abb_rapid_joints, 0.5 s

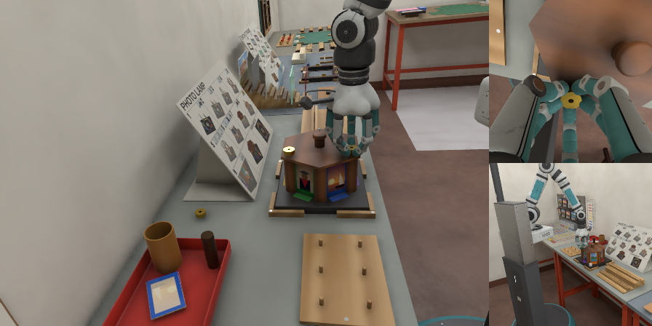R joints 47 19 135 0 26 102, 309 -263 136, 0 0 -100, -86 -52 0, 21, tips 0 -17 146, 17 -6 146, 11 15 146, -12 14 147, -16 -6 146. Torso joints 749. Base. Camera 608 387 502, -8 -87 -48, -98 15 -12
MoveAbsJ [46.7,19.4,135.2,-0.1,25.6,102.2], vmax, fine, tool0;
g_MoveTo 20.6;
Set_thumb [0.0,-17.4,146.4];
Set_index [16.5,-6.4,146.0];
Set_middle [10.8,15.2,146.1];
Set_ring [-12.2,14.4,146.8];
Set_little [-16.3,-5.7,146.2];
Set_torso [748.6];
Set_base [0.0,0.0,0.0];

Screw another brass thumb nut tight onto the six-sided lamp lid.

MoveAbsJ [46.7,19.3,135.3,-0.1,25.3,159.4], vmax, fine, tool0;
g_MoveTo 23.1;
Set_thumb [0.0,-18.5,146.4];
Set_index [17.6,-6.4,146.1];
Set_middle [11.0,16.5,146.3];
Set_ring [-13.2,14.6,146.9];
Set_little [-17.4,-5.6,146.2];
Set_base [-0.1,0.0,0.0];
